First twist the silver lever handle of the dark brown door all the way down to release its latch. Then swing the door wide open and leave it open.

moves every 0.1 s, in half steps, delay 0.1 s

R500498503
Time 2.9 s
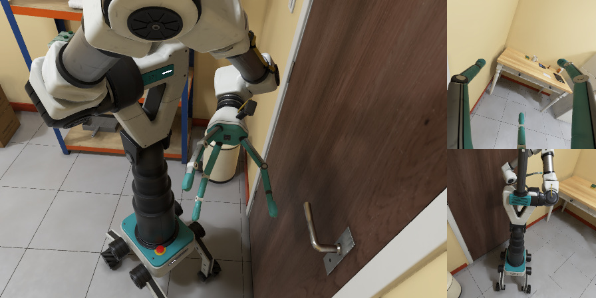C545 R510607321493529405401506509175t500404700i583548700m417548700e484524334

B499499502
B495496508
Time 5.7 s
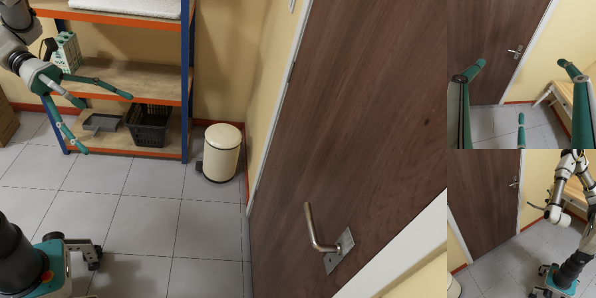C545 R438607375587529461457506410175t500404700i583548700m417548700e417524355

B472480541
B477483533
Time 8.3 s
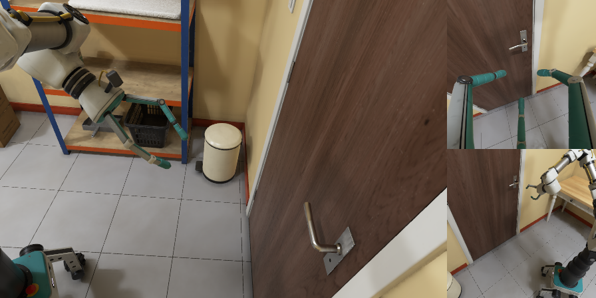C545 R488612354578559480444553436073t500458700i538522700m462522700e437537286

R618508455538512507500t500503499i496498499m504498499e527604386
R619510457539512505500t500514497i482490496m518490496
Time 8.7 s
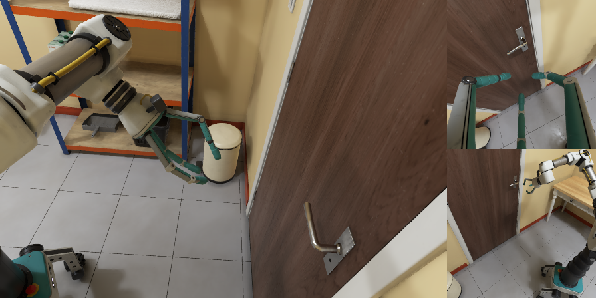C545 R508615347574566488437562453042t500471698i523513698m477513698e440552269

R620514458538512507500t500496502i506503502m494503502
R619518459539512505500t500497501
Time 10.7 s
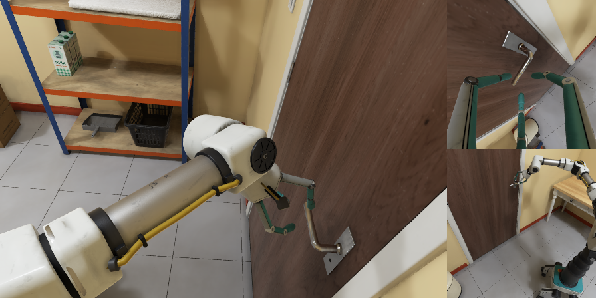C545 R554629336566574512426567500053t500467700i529516700m471516699e444570262

hold
hold
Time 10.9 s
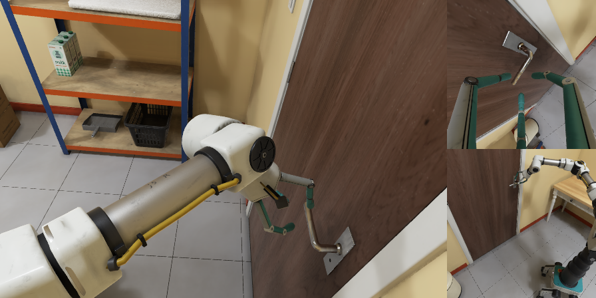C545 R553628336566574512426567501053t500467700i529516700m471516699e444570262

R496496501
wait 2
R514518509
R533542516t500503500i497499500m502499500
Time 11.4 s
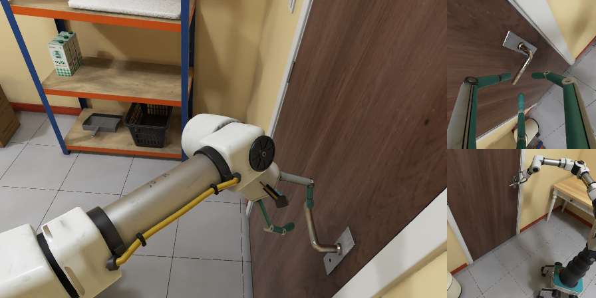C545 R553628336566574512426567500053t500467700i529516700m471516699e444570263

R551566522t500509500i492496500m507496500
R557578522t500512500i489494500m510495500
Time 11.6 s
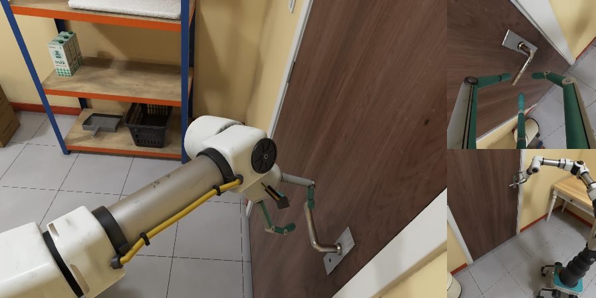C545 R556632337566574512425567500050t500469700i528516700m472516699e446572267

R548588519t500512500i490494500m510495500
R536594514t500511500i490494500m510494500e527540548
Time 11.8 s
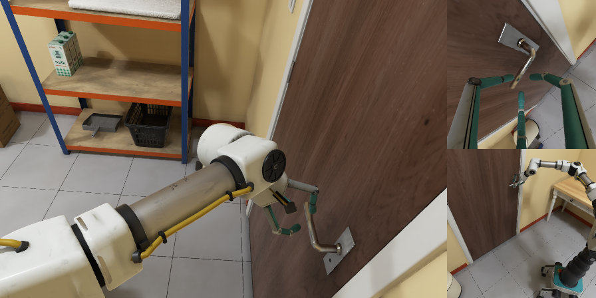C545 R562639339566574512425566500034t500478700i520512700m479512699e449574271

R526596512t500501500i496497500m504498500e520540541
R522592510i496498500m504498500
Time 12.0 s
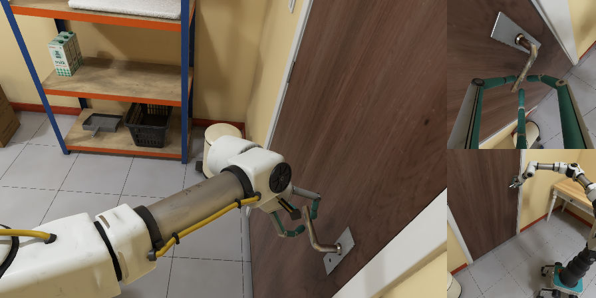C545 R565647340566574512425567500023t500480701i514508700m485509699e451577275

R519576510t500505498i497499499m502499499
R515562508499500498500t500515496i489494496m511494496
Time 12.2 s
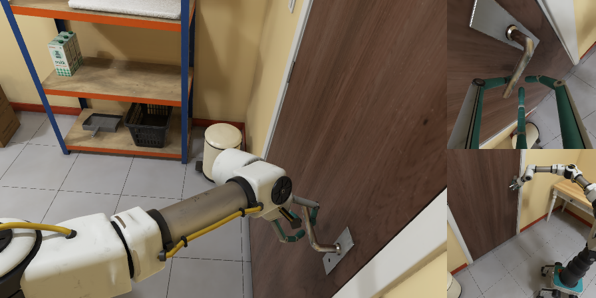C545 R567655341566574512425567500022t500478700i513507700m486508699e452580278

R511552501490500498500t500524493i478487490m521487491
R506546492480500499500t500527489i471483484m529483485
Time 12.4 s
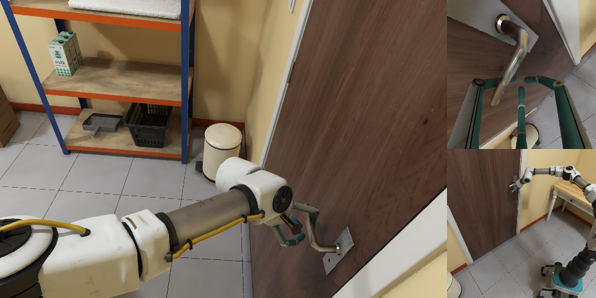C545 R569660342566574511425567500006t500487698i506504697m492505697e453582280

R500540484473500500500t500516494i482490491m518490492
R498532480469500498500t500492504i508506504m493506504
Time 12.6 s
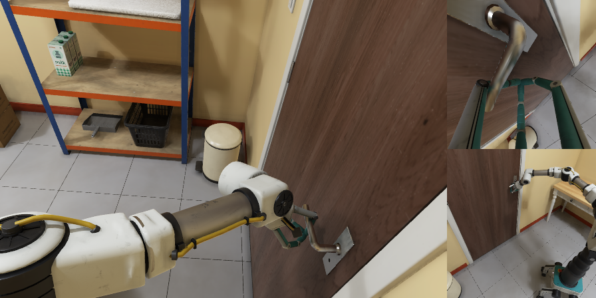C545 R570664341566575507425566496000t500494696i503501695m496501695e454583283

R497528476469500498500t500490505i509506504m492506504
R497528473467500499500t500490505i509506504
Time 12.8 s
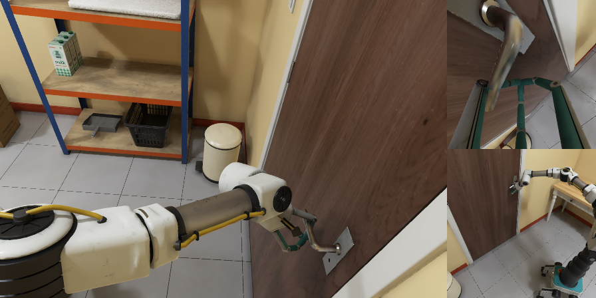C545 R570666339566575501425566491003t500490698i506503697m493503697e454583286

R498526470467500499500t500495502
R499526466467500499500e507522532
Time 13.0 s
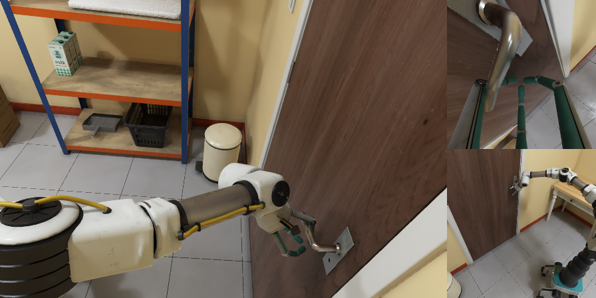C545 R570668336566575495425565485017t500482701i512507699m488507699e455583289

R498524464467500499500t500502500
R498522464470500500500t500504499i499500500m500500501
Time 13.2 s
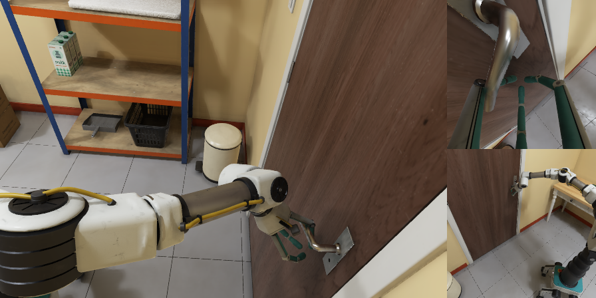C545 R571670334566574488426563479019t500480702i513507700m488507699e455585291

R496520466473502500500t500505499
R498516467476502500500t500505498
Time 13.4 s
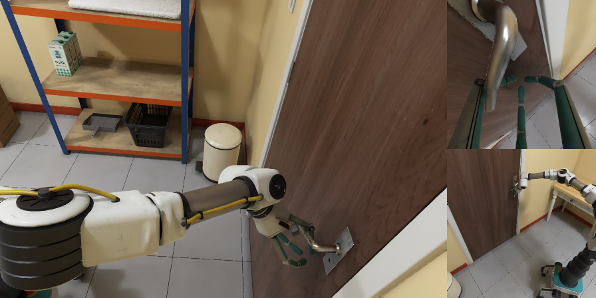C545 R571672331566573482426561473018t500482701i512507700m488507700e456585294

R496510471480502499500t500505499
R494508476486500499500t500505499
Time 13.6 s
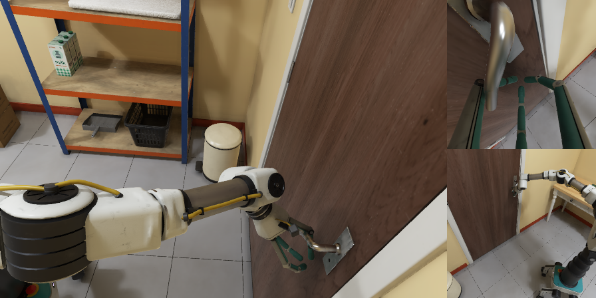C545 R571673328566571477426560470017t500483700i512507700m488507700e456586296

R496508480492500499500t500506499
hold
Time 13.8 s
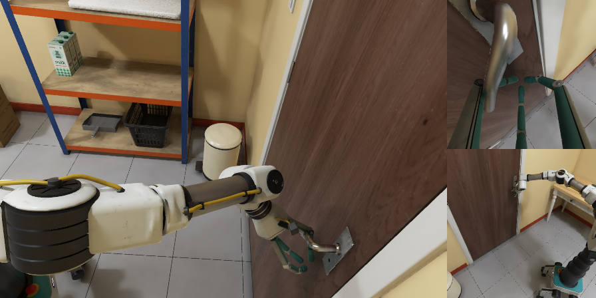C545 R571673328566570475426558467017t500483700i512507700m488507700e456586296

Rt500507499
Rt500507499
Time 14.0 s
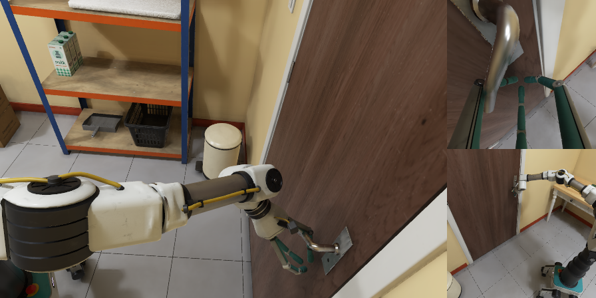C545 R570673327566570474426558467016t500484700i512507700m488507700e456586297

hold
hold
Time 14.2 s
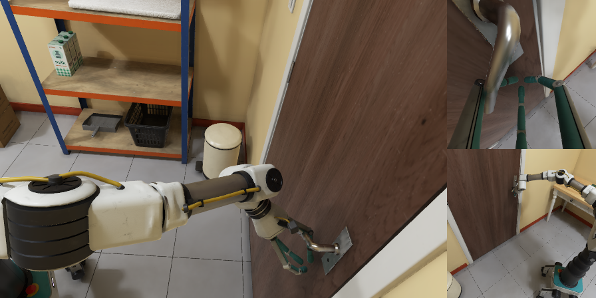C545 R571673327566570474426558467015t500485700i512507700m488507700e456586297

R491508492506502500500t500506499
R480504499511502501500
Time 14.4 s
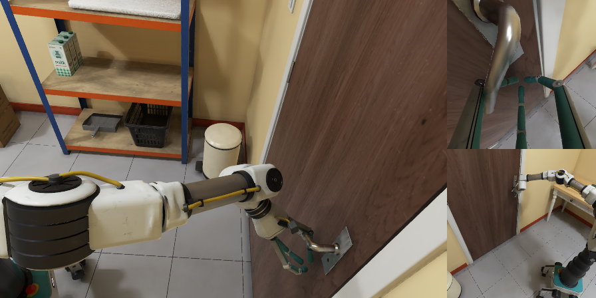C545 R570673327566570474425558467015t500485700i512507700m488507700e456586297

R464504505516504500500t500507499
R447502509518504500500e492494446
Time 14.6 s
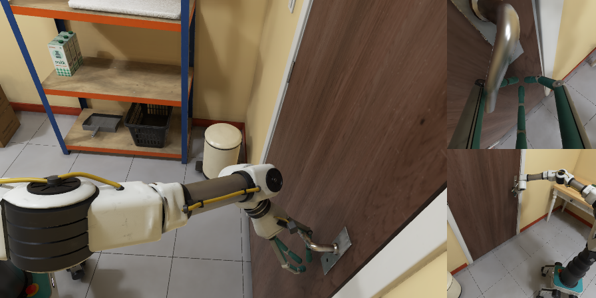C545 R569673328565572476425558470014t500487700i512507700m488507700e456585295

R427500517521506500500t500506499e491494439
R411496526524508500500t500504499e487492431
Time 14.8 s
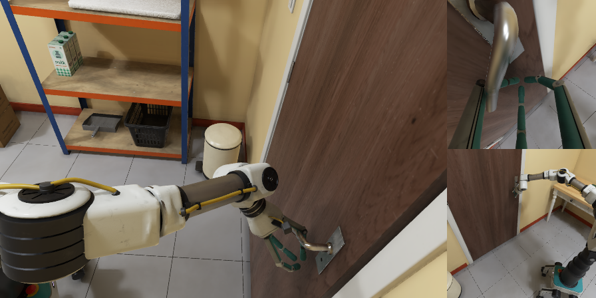C545 R564673330565573478424559474013t500489699i512507700m488507700e455584290

R399490536528508499500
R391484546533510498500t500502499
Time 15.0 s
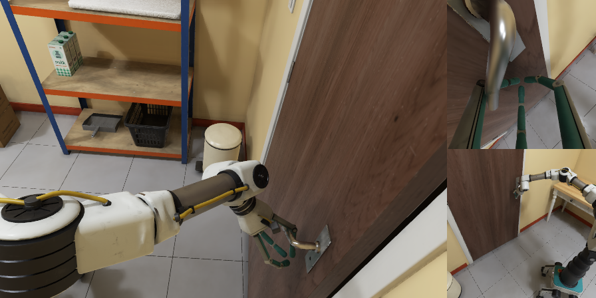C545 R556673333564575482423561480012t500490699i512507700m488507700e454583285

R389478552534510496500t500501500
R386478555534510496500t500500499
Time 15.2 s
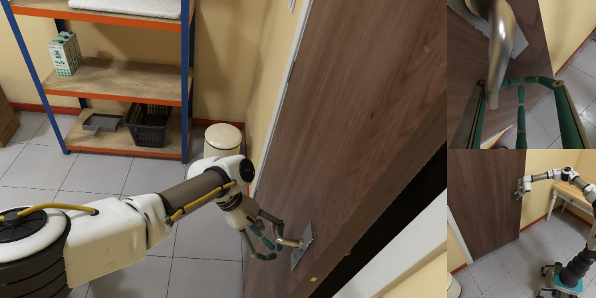C545 R548672337564576487423563488012t500490698i512507700m488507700e453581280

R389478558534510496500t500499500
R393476560536510495500e486496459
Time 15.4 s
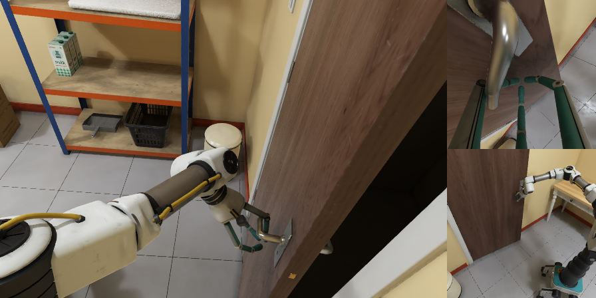C545 R539670342564576492423564496013t500489698i512507700m488507700e451581276

R397474562534510494500t500499501e489494467
R401472560534510494500t500499501e490494474
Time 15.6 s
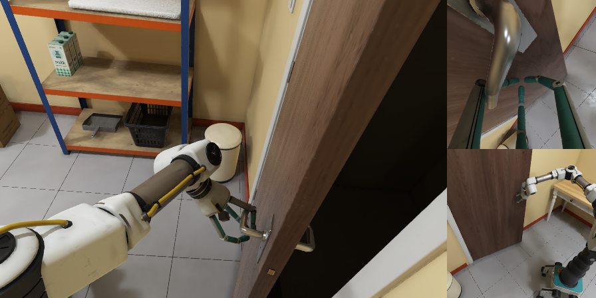C545 R531668348565576497424565504013t500488699i512507700m488507700e450580273

R407472561533508492500e493498480
R414472557532508491500e497500484
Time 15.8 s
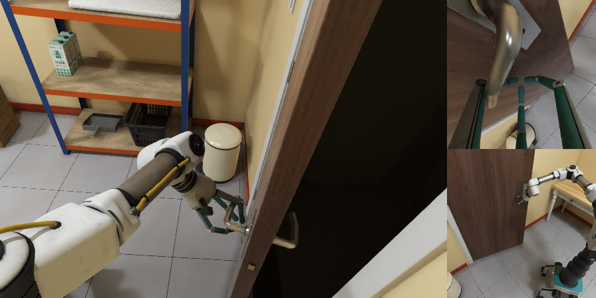C545 R524666353567575503426566512014t500487699i512507700m488507700e450579272

R424472553530508489500
R433472551528506489500t500498500i502501500m498501500
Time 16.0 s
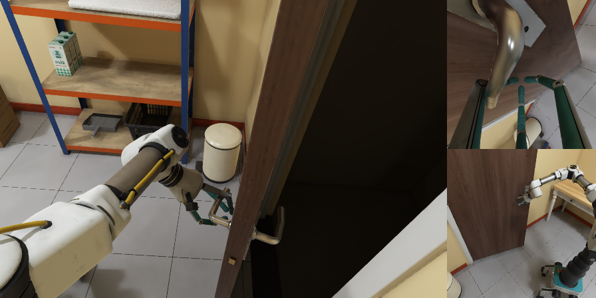C545 R517664358569572508428567519014t500487699i512507700m488507700e450579271

R441476544523506490500t500491500i507504500m494504500
R446478542520504493500t500483500i512506500m489507500
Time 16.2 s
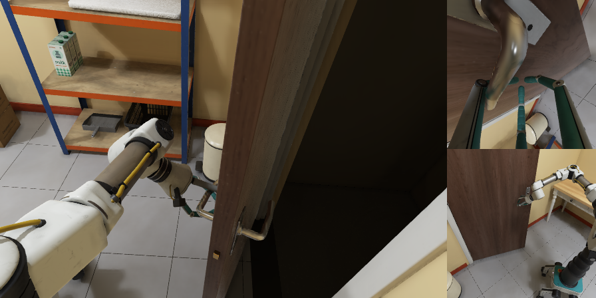C545 R513662362571569511430567525020t500483700i514508700m486508700e450580271

R453482534514504495500t500478500i514508500m486508500
R456486528510504496500i511506500
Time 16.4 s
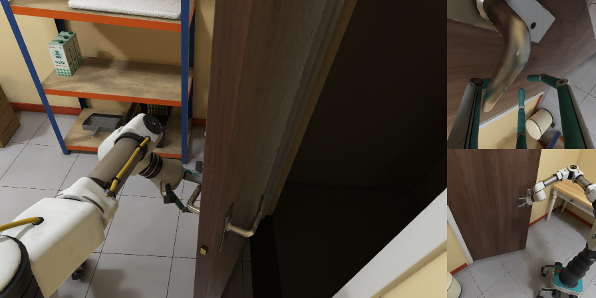C545 R509660365572568514432567529043t500469700i523513700m477513700e450580272

R458488521t500496500e505494514
R464488516503502497500t500501500
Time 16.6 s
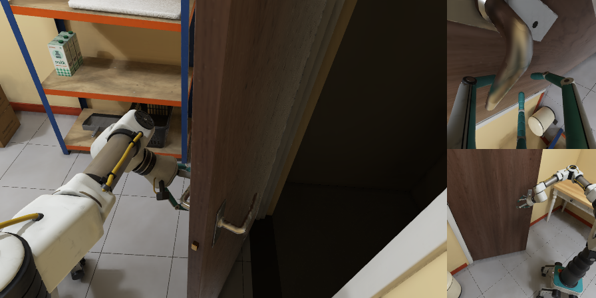C545 R505660367573567515432567532055t500463700i529516700m472516700e450580273

R468484509502502499500t500503500
R473480505t500502500
